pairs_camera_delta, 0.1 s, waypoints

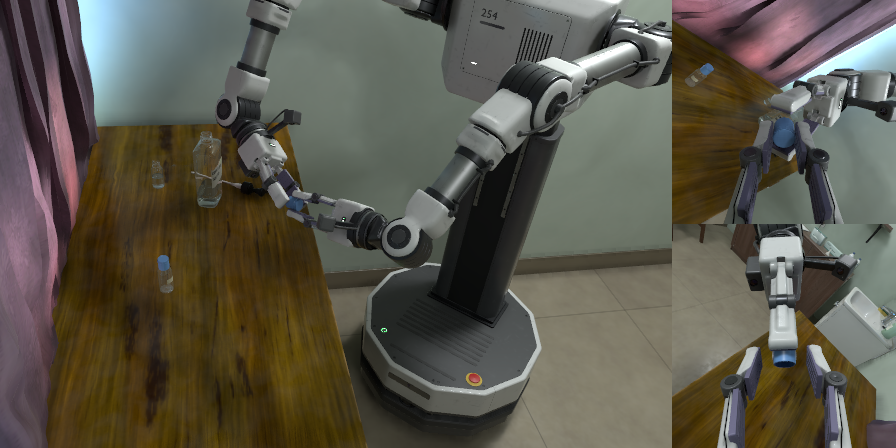R -83 -43 1083, 49 79 -37, -51 -8 -85, 46. L -64 -32 1070, -81 -29 51, 29 -95 -8, 22. Camera 906, 8 -79 -61

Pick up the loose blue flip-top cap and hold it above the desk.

R: position x=-3 y=-6 z=+2 rotation rx=-0.1 ry=-0.2 rz=+0.0 | L: position x=+0 y=+0 z=+0 rotation rx=+0.3 ry=-0.4 rz=+0.4 grip=-6
